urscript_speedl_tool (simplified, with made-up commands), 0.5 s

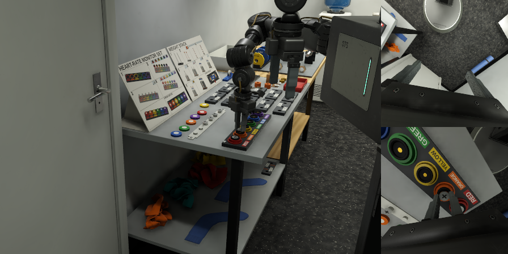R 209 604 1441, 0 100 0, 59 0 -80, 23. L 225 271 911, 0 100 0, 11 0 -99, 110. Base. Camera 656, 1 39 92, 100 -2 0

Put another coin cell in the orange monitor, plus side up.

right: speedl(in_tool([0.000, -0.001, 0.010, 0.00, 0.00, 0.00]), a=5)
right: rq_move(167)
left: speedl(in_tool([0.000, 0.000, 0.000, 0.00, 0.00, 0.00]), a=5)
left: rq_move(0)
set_base([0.000, 0.000, 0.000])
